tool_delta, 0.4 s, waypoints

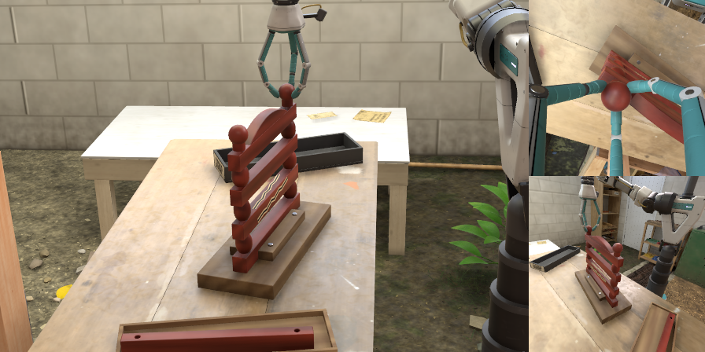R 34 561 1827, 0 100 0, -29 0 -96, 31, tips 0 -21 198, 16 11 198, -21 11 199. Base. Camera 1612, -1 39 92, 100 4 0

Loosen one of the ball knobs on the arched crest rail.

R499497498500500384485t500524492i471482487m533479485 B500500500
